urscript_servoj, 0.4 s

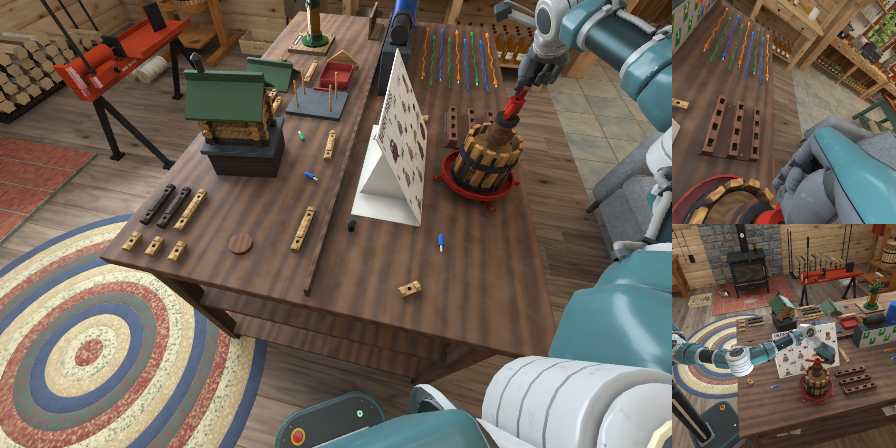R joints 105 64 -107 55 69 -66 51, 606 -622 266, -1 0 -100, 56 -83 -1, 0, tips 21 44 81, 17 47 124, 6 43 75, -10 40 66, -23 38 60. Torso joints 720. Base. Camera 125 -27 631, 55 -17 -82, -29 -96 0
servoj([1.8359, 1.1209, -1.8698, 0.9584, 1.2075, -1.1570, 0.8944])
rq_move(255)
set_thumb([0.021, 0.044, 0.081])
set_index([0.017, 0.047, 0.124])
set_middle([0.006, 0.043, 0.075])
set_ring([-0.010, 0.040, 0.066])
set_little([-0.023, 0.038, 0.060])
set_torso([0.720])
set_base([0.000, 0.000, 0.0000])

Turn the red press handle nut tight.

servoj([1.9607, 1.3685, -1.9207, 1.3359, 1.0976, -1.2489, 1.0052])
set_index([0.017, 0.049, 0.125])
set_middle([0.006, 0.044, 0.075])
set_ring([-0.010, 0.040, 0.067])
set_little([-0.022, 0.038, 0.060])
set_base([0.000, 0.000, -0.0013])
